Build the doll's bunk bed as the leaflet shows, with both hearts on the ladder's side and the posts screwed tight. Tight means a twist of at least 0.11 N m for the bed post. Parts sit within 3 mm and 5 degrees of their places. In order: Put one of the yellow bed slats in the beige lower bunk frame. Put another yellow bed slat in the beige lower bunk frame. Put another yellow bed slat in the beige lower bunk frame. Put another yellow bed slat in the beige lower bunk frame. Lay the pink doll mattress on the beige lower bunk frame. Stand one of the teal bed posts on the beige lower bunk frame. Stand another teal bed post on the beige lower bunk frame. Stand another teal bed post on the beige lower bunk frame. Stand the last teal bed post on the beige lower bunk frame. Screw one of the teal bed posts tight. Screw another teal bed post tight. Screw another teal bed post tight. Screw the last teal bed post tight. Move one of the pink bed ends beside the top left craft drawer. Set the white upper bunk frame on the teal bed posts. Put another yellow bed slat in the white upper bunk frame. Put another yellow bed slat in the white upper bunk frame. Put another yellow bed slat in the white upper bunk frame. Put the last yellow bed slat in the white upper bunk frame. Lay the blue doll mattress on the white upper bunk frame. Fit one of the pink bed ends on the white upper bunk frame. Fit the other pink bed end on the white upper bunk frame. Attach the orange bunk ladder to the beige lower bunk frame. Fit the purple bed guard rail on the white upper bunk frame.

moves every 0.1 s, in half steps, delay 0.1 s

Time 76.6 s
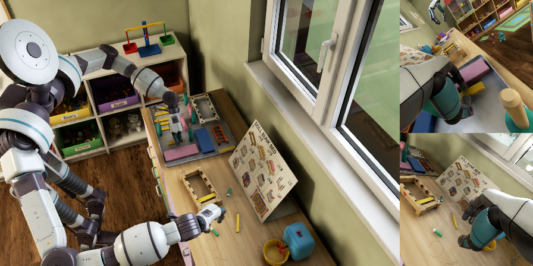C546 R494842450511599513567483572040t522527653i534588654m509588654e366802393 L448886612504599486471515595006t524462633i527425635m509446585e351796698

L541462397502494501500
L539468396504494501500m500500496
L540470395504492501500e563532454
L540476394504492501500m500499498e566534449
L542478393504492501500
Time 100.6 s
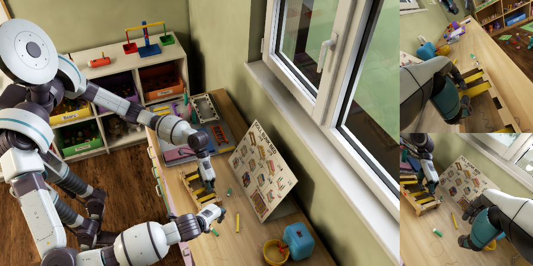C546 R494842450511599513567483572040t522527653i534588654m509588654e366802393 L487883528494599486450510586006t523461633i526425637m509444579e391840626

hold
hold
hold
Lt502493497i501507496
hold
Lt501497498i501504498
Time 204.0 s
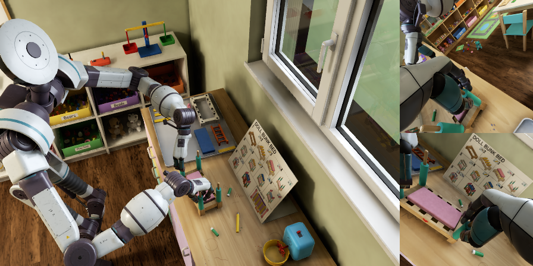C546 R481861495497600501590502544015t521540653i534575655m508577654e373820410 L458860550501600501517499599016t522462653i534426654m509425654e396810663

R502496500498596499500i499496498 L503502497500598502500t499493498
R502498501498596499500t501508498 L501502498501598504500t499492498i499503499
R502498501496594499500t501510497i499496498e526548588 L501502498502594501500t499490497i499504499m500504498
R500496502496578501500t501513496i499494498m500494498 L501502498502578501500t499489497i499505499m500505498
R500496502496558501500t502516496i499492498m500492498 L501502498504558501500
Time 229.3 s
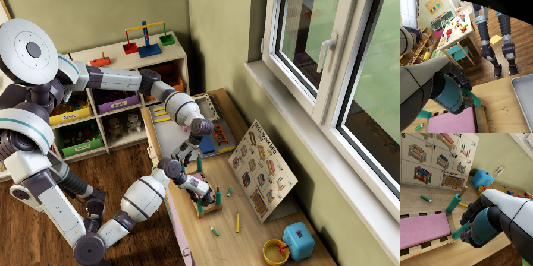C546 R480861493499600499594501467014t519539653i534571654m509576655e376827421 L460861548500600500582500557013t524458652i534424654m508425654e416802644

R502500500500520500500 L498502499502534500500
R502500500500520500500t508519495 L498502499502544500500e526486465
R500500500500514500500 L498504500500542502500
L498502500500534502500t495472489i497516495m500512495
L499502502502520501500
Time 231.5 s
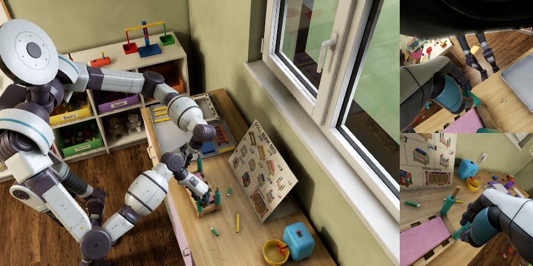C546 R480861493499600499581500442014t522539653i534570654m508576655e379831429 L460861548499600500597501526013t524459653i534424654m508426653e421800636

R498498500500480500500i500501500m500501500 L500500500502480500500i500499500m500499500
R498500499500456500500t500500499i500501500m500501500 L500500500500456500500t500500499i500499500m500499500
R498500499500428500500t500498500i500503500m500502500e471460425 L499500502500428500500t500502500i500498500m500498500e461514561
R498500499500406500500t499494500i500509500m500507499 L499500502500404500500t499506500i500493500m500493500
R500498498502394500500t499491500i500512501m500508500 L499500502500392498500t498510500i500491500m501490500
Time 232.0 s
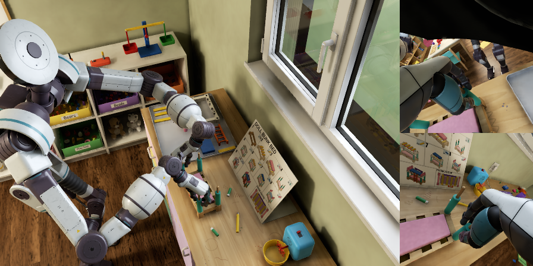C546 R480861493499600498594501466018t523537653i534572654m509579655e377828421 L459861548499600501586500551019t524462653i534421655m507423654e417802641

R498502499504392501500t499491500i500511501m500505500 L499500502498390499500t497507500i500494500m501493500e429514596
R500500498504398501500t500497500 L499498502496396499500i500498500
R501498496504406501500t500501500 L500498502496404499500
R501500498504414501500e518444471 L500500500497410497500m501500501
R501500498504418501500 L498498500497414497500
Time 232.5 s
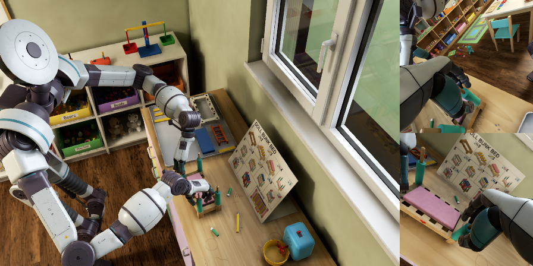C546 R480861492499600497586503550036t522528653i534585655m509586655e374812405 L459861548499600502515498599035t522470653i534414655m508415654e402805661

R501502498504418501500 L498498499497418497500
R500502500502418501500 L498500500498418499500
R502502501502418501500 L500500498498416499500
R502500501500416502500 L500498500499412496500
R502502501501408504500 L498498499499406496500
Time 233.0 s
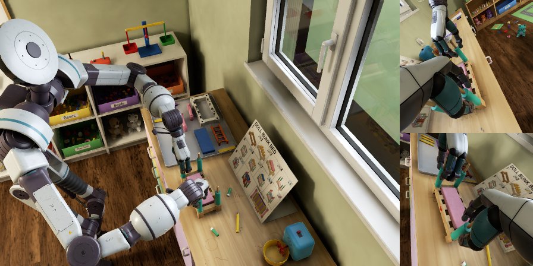C546 R480861492500600499533501594035t522530653i534585655m509586655e382805406 L459861548498600502446498584035t521470653i534414655m509415655e392809668

R502502501500402502500e580482565 L500498498501400498500
R502502501500398502500 L500500498501396498500e491576430
R502502501499394502500 L501498498501392498500
R503500503497390503500e589460587 L501498498503388497500e508578389
R501500504497392503500 L500500498503390497500
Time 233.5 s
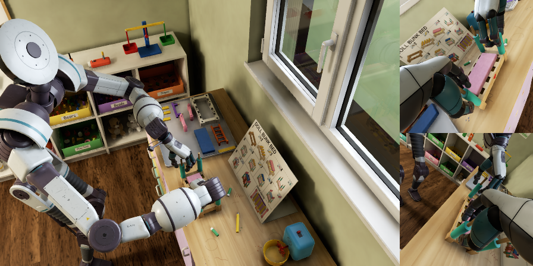C546 R481861492500600501452499588035t522530653i534585655m509586655e400801421 L459861548498600500401498515035t521470653i534414655m509415655e388826656

R500498502497412503500 L500498498504408499500
R499500502497434503500e545468549 L497500497504432499500e512538413
R500498502496464501500 L500498498506462499500
R500498502498484500500
hold
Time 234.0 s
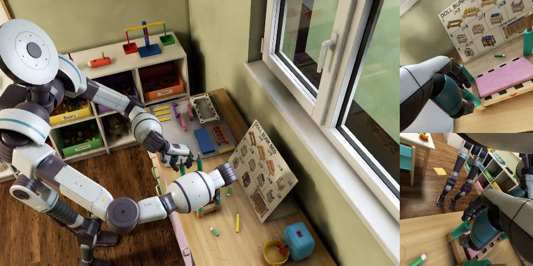C546 R481860492499600500408499540035t522530653i534585655m509586655e413793435 L459861547499600500414499449035t521470653i534414655m509415655e389838633

hold
hold
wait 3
R500500498
hold
hold
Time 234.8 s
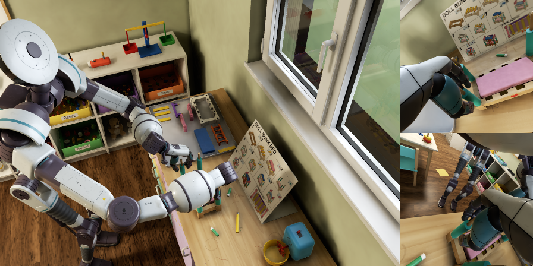C546 R481861492499600500408499538035t522530653i534585655m509586655e414793435 L459861547499600501415500448035t521470653i534414655m509415655e390838632

hold
R498500499498500500500t500502500i500497500m500498500 L500498498i500502500m500502500
R495498495t500506500i500494500m500495500 L500498498498500500500t500496501i500505500m500506500
Rt500505500m500495500 Lt500492501i500508500
Rt500505500i500494500m500495500 Lt500490500i500505500m500506500
Rt500504500i500495500m500495500 Lt500495500i500505500m500505500
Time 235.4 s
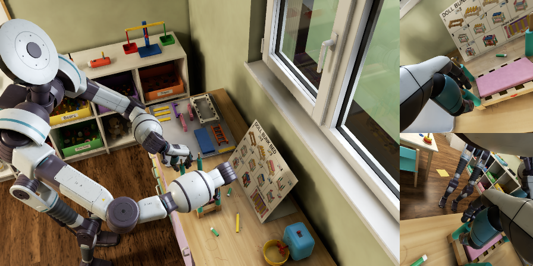C546 R480861491498600499408499538025t522535653i534580655m509581655e413793435 L459861547499600500415499448025t522465654i534420655m509420655e390838632

Rt500504500m500495500 Li500501500m500501500
Rt499504500 Lt500493498i499504499m500503498
R500500500500502500500t500505499i499496499m500498499 Lt501486496i499506498m499506497
R500500500500504500500t501512496i499493497m500495497 Lt501492497i499503499m499504498
R500502500500508500500t501513496i499492498m500494497 L502502500t501492497i499503499
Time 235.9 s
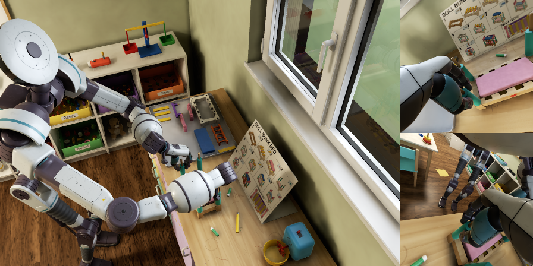C546 R480861491498600499408499539017t522538653i534575655m509577655e413793435 L459861547499600500414499448016t521460653i534424654m509423654e390838632

R500502500500510500500t501510497i499495498m500495498 Lt501491497i499504499m500505498
R500502500500510500500t501508498i499495499m500496499 L500502500t501487497i499505499
Lt502483495i499507498m500507497
Lt502482495m500508497
Ri499496499 Lt502483495
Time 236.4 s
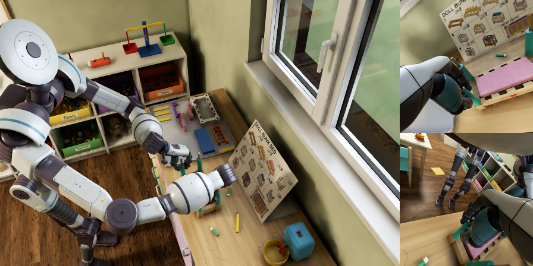C546 R480861491498600499411499545016t521539653i534574655m509576654e412794434 L459861547499600500414499448015t521460653i533425654m509423654e390838632

Rt502507499 Lt502484496
Rt502506499m500496499 Lt502483495i499507498
R500502500500504500500t502513497i499493498m499493498
R500502500500512500500t503523492i498488496m499489495
R500502500500518500500t504528490i498486495m499487494e492500485 Lt501485496
R500502500500520500500t505527490i498487495 Li499506498m499507498
R500502500500516500500m499487495 Lt501486496
R500502500502510500500i497488496 Lt501487496
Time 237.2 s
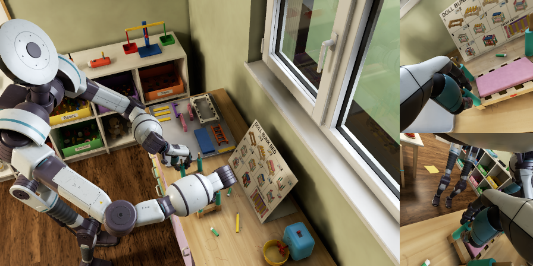C546 R480861491498600499415499553013t520540653i534573654m509575654e411794431 L459861547499600500415499448015t521460653i533425654m509423654e390839632

Rt506526491 Li499505498m500506498
Rt507525492m500488495 Lt501488497
Rt507524492 Lm500505498
R500502502500502500500t507522493i497489497m500489496
R500502500500510500500i498490497m500490496
R500502500500520500500t507521494
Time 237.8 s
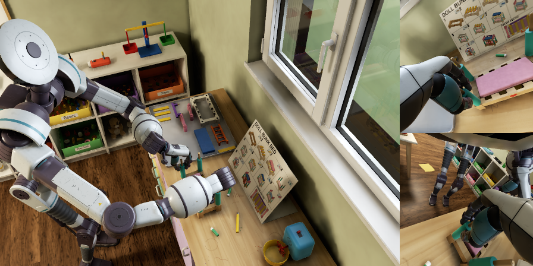C546 R480861491498600499418499557013t520540653i534573654m508575654e410794430 L459861547499600500414499448016t521460653i533424654m509424654e390839632

R500502500500534500500t507519494i498491497m500491496
R500502500500544500500t508518495
R500502500500542500500t508517495i498493497m500491496
R500502502500532498500e479504472
R502502501501518498500i498495498
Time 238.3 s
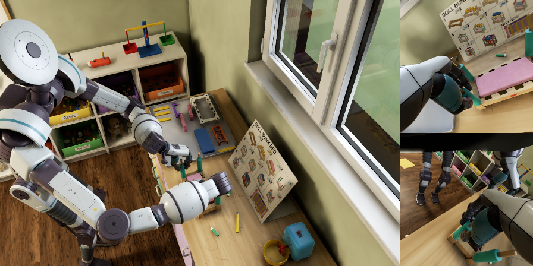C546 R479861491498600499436499577013t519540653i534571654m509576655e405797425 L459861547499600500414499448016t521460653i533424654m509423654e390839632

Rt508518495i498494498
Rt506520494i498494498m499489495
Rt504521493i498493498m499488495
hold
Lt500494498i500503499m500503499
Lt500501500i500501500m500501500
Li500499500m500499500
hold
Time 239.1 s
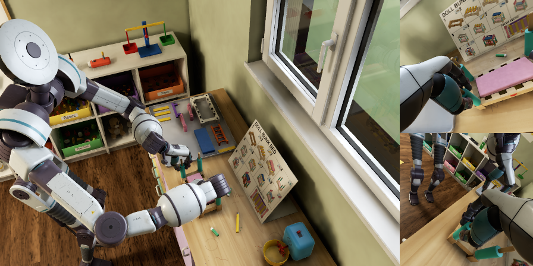C546 R480861491498600500442499581013t523540653i534570654m509576654e404797422 L459861547499600500415499448018t521462653i533423654m509422654e390838632

Lt500501500i500499500m500499500
Rt504520494i498494498 Li500498500m500498500
Lt500505500i500494500m500495500
Lt500508500i500490500m500491500
Li500493500m500494500
Rt503519494i498495498 Li500497501
hold
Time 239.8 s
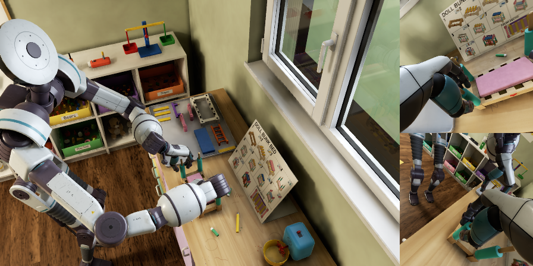C546 R480861491498600500442499581013t523540653i534570654m509576654e404797422 L459861547499600500415499448035t521469653i533414654m509414654e390839632

hold
L500490500
L500474500
L501462496e538464513
L501462498e571422536
L502466501e579404545
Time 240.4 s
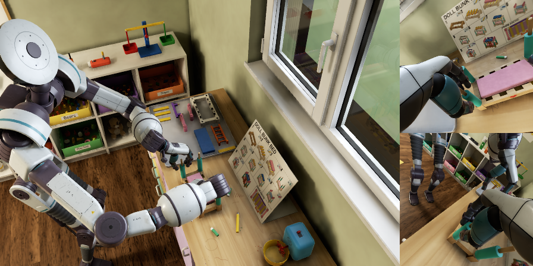C546 R480861491499600500442500581013t522540653i533571654m509576654e404797422 L458857547499600500414499448035t521470653i533414655m509414654e392836633

L501470504e565414538
L500464502e560416529
L500452500e564406526
L502450501e554412520
L500462502e536436512
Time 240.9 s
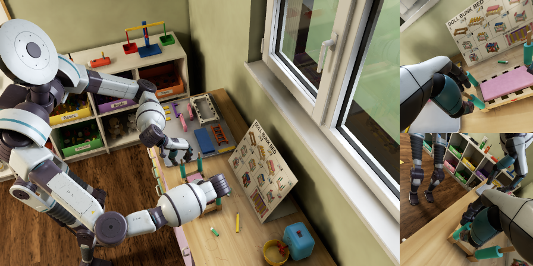C546 R480861491499600500442500581013t522540653i533571654m509576654e404797422 L459847547500600501415500448035t521470653i533414655m509414654e410814641

L499480502e518466508
hold
hold
L502500500
hold
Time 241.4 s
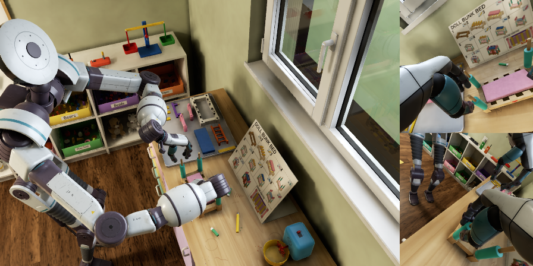C546 R480861491499600500442500581013t522540653i533571654m509576654e404797422 L459842547499600500415499448035t521470653i533414655m509414654e414805643

hold
Le514472505
L500500500e525448510
Rt503520493 L502498500e530432511
L500500500500502500500e527434510
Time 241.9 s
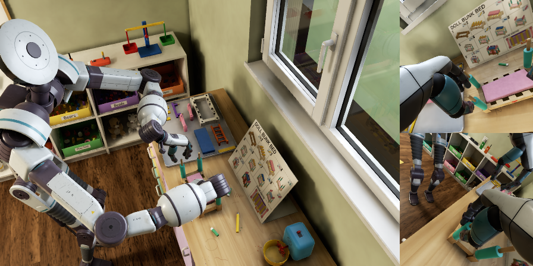C546 R480861491499600500442500581013t522540653i533571654m509576654e404797422 L459842547499600500415500448035t521470653i533414655m509414654e417800644

Le527432508
Le526434506
Le525432502
Le524432498
Le524430496
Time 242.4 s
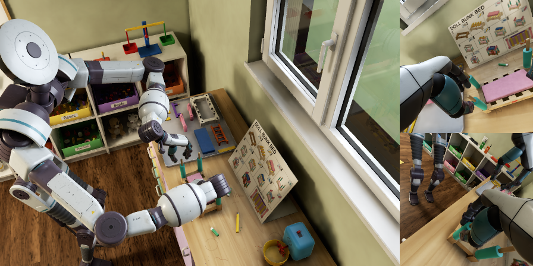C546 R480861491498600500442499581013t522540653i533571654m508576654e404797422 L459842547500600500414500448035t521470653i533414655m509414654e423784646

Rt503521493i499494498m500487495 Le521430495
L500500500e520430491
Le518430489
Le519430485
Le517428484
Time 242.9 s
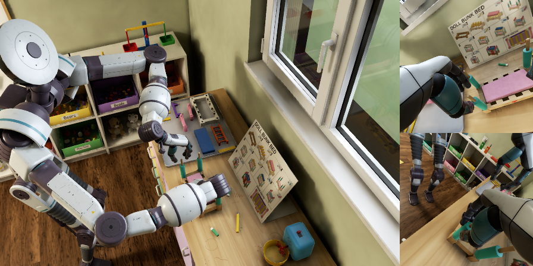C546 R480861491499600500442499581013t522540653i534570654m509576654e404797422 L459842547500600500414500448035t521470653i533414655m509414654e429767644

L500500502e515428484
Le513426478
Rt502520494i498495499 Le510446481
hold
hold
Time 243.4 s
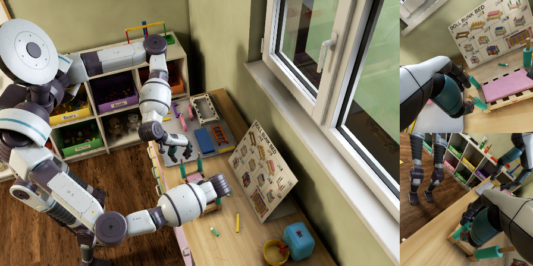C546 R480861491499600500442499581013t522540653i534570654m509577655e404797423 L459842547500600500414500448035t521470653i533414655m509414654e432750640

Rt502519494i499496498m499489495
Rt502518494
Rt502517495i499497499
Rt501514496m500491497 L502500501t500501500i500499500m500499500
R500500500t501505499i500499500m500496499 L514490507502494500500t500504500i500496500m500496500
Rt500499500i500500499m501500500 L530478513502486500500
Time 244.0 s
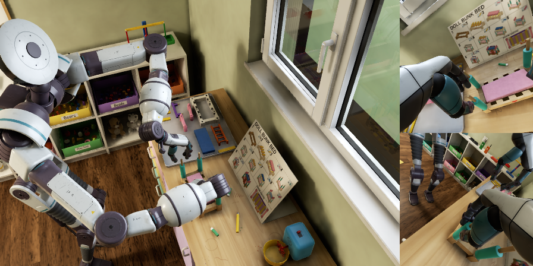C546 R480861491499600500442499581013t522540653i534571654m509577655e404797423 L459842547499600500415499448036t521470653i533414655m509413654e432749640

R500500500i500501500m500501500 L553474522500476500500e500486500
L571480528500468502500e501490498
Rt500500499i500501500m500501500 L578496533500466502500e504500491
R502498500t500498500i500503500m500503500 L573512530502468500500e505512486
R500488500t500494500i500509500m500507500 L555538524502476500500e506524484
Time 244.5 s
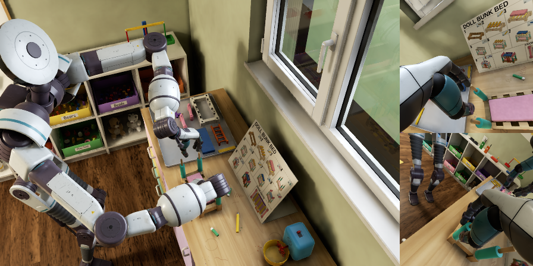C546 R480861491499600499442500581018t522537653i534572654m509579655e404797422 L474838553498600500429499430043t521474653i533410655m509410654e433747639

R500472500t500490500i500516500m500510499 L537552516501484498500e506532482
R500458500t499489500i500515500m500511499 L516566508500492498500e505538486
R502446500t499493500m500506500 L505566503500496498500e503538487
R502440500 L500564500e502536489
R502442501 L500556500e502530489
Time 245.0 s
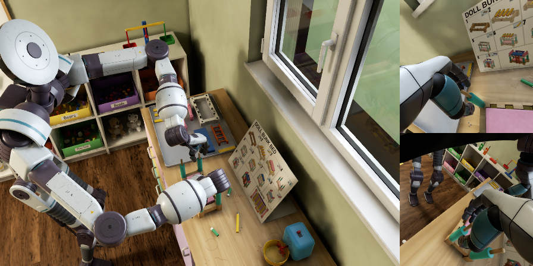C546 R480852491499600499442500581044t521526653i534590654m509591654e404794421 L480852557498600501437500422043t521474653i533410655m509410654e434755636

R512448505499496502500 L500542500
R526452512499490502500 L498528500
R551462523500480502500 L498514500
R569476529500474500500
R578496534500470500500
